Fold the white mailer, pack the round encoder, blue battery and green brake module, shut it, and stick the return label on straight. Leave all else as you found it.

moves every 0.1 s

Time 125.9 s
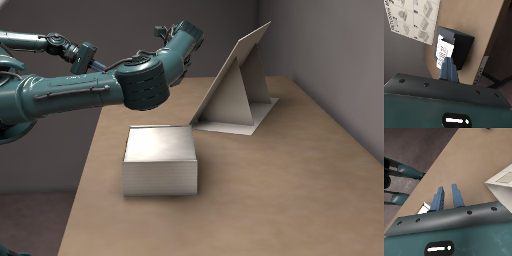C518 R474591594456573552569490572020e479560494 L433606713588547490453588505000e319569683

hold
L502493500
L503486500
L505480499
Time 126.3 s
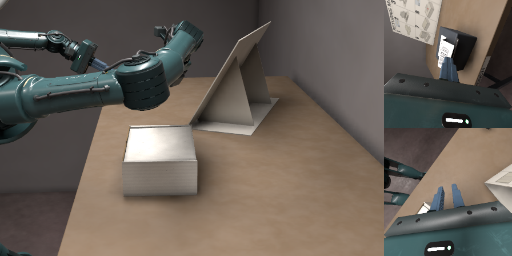C518 R474591594456573552569490572020e479560494 L433603714588547490453588505000e319568683

L506477499500500499500
L507473499500500498500
L508471499500500498500
L506469499500500498500
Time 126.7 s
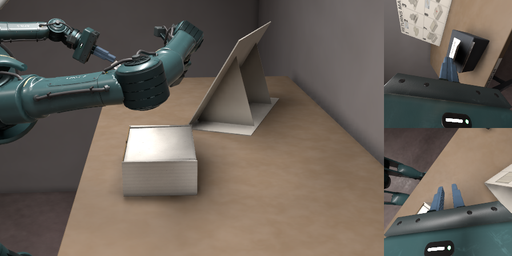C518 R474590594456573552569490572020e479560494 L436592713589545491455589505000e321565683

L504466499499500498500
L500466500499500498500e500489498
L497468500
L497480500500500499500
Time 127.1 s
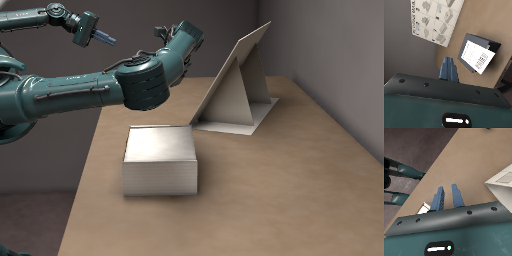C518 R474591594456573552569490572020e479560494 L437577713590543490458590504000e321561683

hold
hold
hold
L489514501500500501536
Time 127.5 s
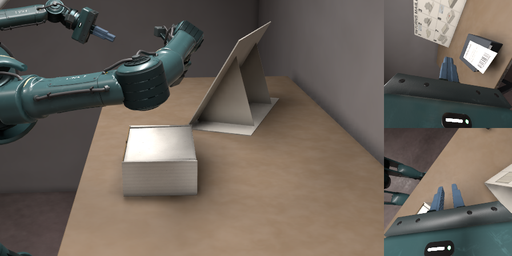C518 R474591594456573552569490572020e479560494 L436576713590542490458591504000e321561683

L478528502
L473535503500500502500
L475535503
L481537502501500502500
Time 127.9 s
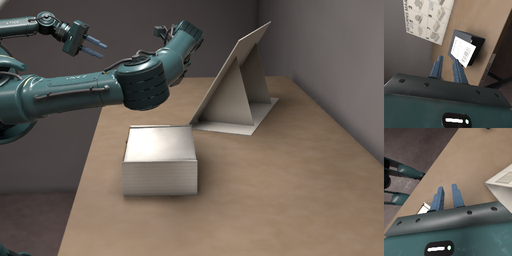C518 R474590594456573552569490572020e479560494 L427587714589544491456590504024e312568681

L487539501
L499539500500500502500
L509535499
L517522498500501501500
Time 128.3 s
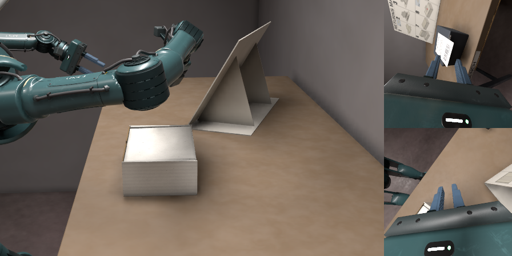C518 R474590594456573552569490572020e479560494 L425605714588546491454589505036e312571681

L521508498
L521499498
L518498498
L510498500
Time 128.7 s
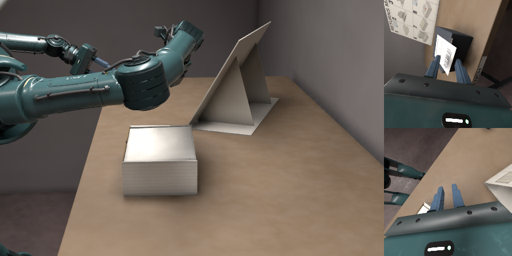C518 R474591594456573552569490572020e479560494 L433607713588547490454589505036e319569683

L503498500500499500486
hold
L498499500
hold
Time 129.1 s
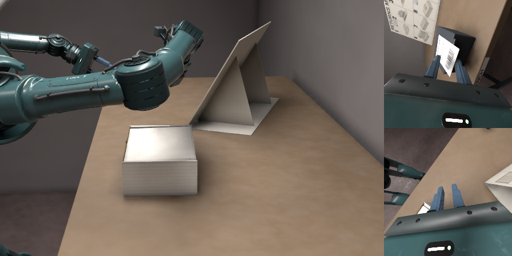C518 R474590594456573552569490572020e479560494 L434607713588547491454589505036e320569683

hold
hold
L500500500500500500469
hold
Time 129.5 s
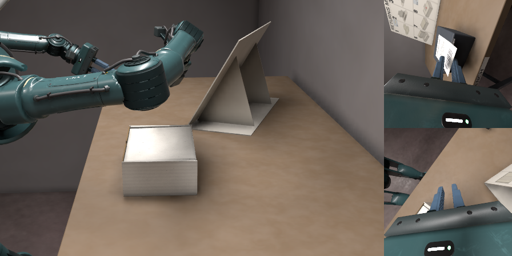C518 R474591594456573552569490572020e479560494 L434607713588547491454589505013e319569683

hold
hold
hold
hold
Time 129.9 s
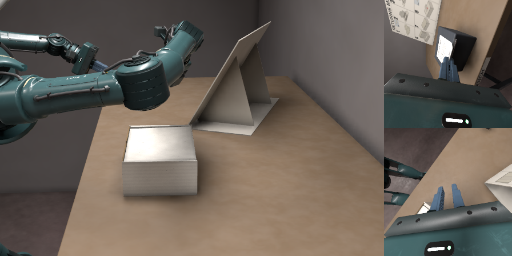C518 R474591594456573552569490572020e479560494 L434606713588546491454589505000e320569683

L500496500
L501489500
L503480500
L505476499500500500500
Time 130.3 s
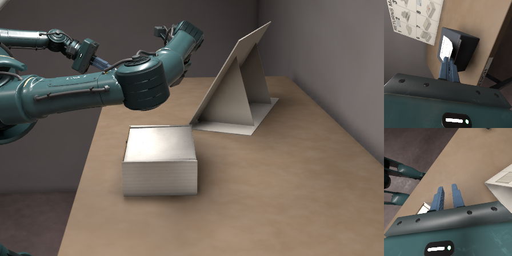C518 R474591594456573552569490572020e479560494 L434603713588546491454589505000e320568683

L508473499500500498500
L508471499
L506469499500500498500
L504466499500501498500e503488499
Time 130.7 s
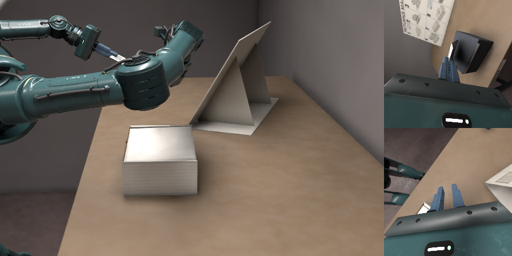C518 R474591594456573552569490572020e479560494 L438589713589544491456590505000e321565684

L500466500499500498500
L497468500
L497481501500500499500
L499493500
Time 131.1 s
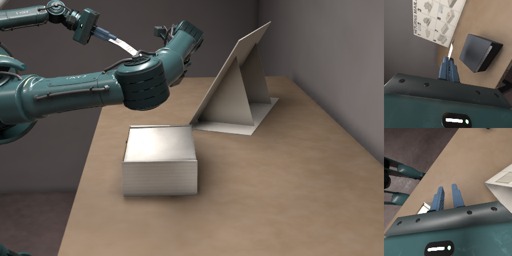C518 R474590594456573552569490572020e479560494 L437576713590542490458591504000e321561683

hold
hold
L490502483499499508500
L479504465498499517500
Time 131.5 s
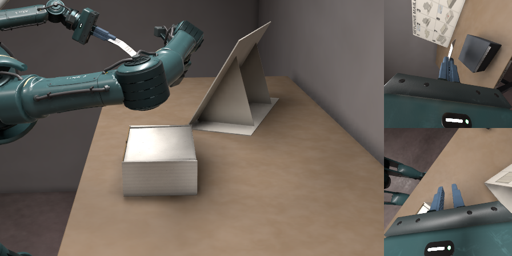C518 R474591594456573552569490572020e479560494 L436577710588546490454589504000e320561682

L474503457499498520500
L474505458498498521500e488491494
L474506459498498521500e492490495
L473505458498498521500e496494497
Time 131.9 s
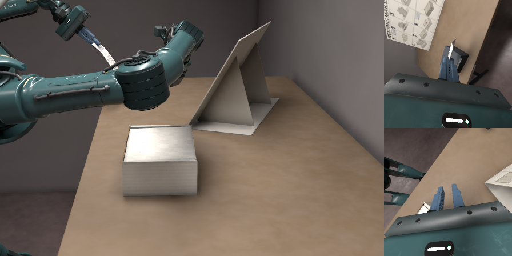C518 R474590594456573552569490572020e479560494 L424578692571570492430571500000e314557680

L473504457498498521500
L473503457498498521500
L473502457498498521500
L472503457498499521500
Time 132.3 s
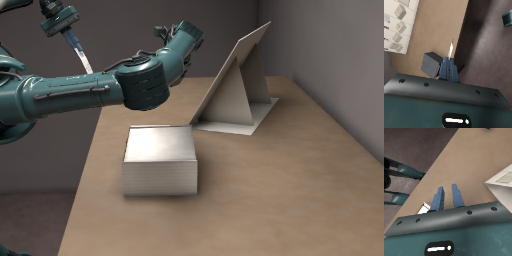C518 R474590594456573552569490572020e479560494 L412579674547588492412547496000e314554679

L472503457498499521500e507479496
L474502460498498519500e510481497
L483500475498499512500e508490499
L494501491e505497500
